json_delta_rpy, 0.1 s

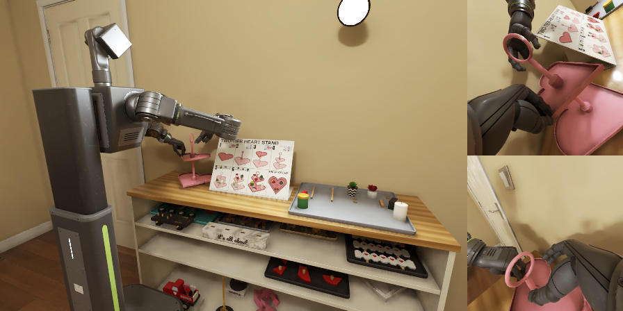R 543 -99 245, -38 64 -67, 90 42 -12, 56, tips 12 5 105, 20 73 105, 5 73 105, -8 34 55, -18 33 49. L 516 1 162, 19 -6 -98, -67 72 -17, 0, tips 12 -34 104, 20 -43 106, 5 -44 104, -8 -36 47, -18 -35 43. Base. Camera -618 -829 463, 90 39 -22, 39 -92 -2

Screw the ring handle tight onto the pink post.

{"right": {"position": {"x": 1.0, "y": 2.6, "z": 7.1}, "rotation": {"roll": -5.7, "pitch": -1.2, "yaw": 1.6}}}
